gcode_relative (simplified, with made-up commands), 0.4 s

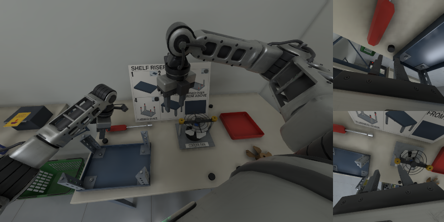R 369 -192 221, 0 0 -100, 9 -100 0, 50. L 495 109 66, 1 41 -91, -100 2 0, 33. Base. Head -26 46. Camera 113 -35 499, 63 -30 -72, -44 -90 0

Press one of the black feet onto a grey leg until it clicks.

T2 G91 G1 X-4.3 Y3.6 Z-3.9 A0.7 B0.1 C0.4 S32.9
